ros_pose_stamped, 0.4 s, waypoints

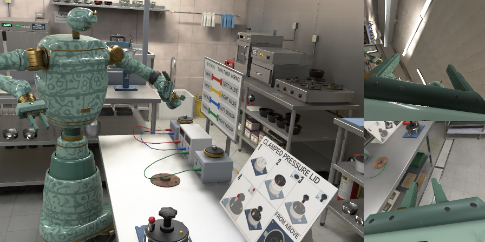R 535 -442 193, 83 1 -56, 1 -100 -1, 34. L 452 275 293, 25 -70 67, -39 56 73, 110. Base. Camera 1947 -1104 708, -66 69 -29, 70 71 7
right_pose: {position: {x: 0.5349, y: -0.4424, z: 0.1928}, orientation: {x: -0.883, y: -0.001, z: -0.468, w: 0.004}}
right_gripper: {position: 0.0337}
left_pose: {position: {x: 0.4517, y: 0.2748, z: 0.2931}, orientation: {x: 0.405, y: 0.032, z: 0.235, w: 0.883}}
left_gripper: {position: 0.1100}
base: {forward: 0.0000, left: 0.0000, turn_left: 0.000}

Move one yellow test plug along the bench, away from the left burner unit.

right_pose: {position: {x: 0.5346, y: -0.4424, z: 0.1925}, orientation: {x: -0.884, y: -0.001, z: -0.468, w: 0.004}}
left_pose: {position: {x: 0.5166, y: 0.2730, z: 0.2206}, orientation: {x: 0.569, y: 0.084, z: 0.326, w: 0.750}}
base: {forward: 0.0000, left: 0.0002, turn_left: 0.000}
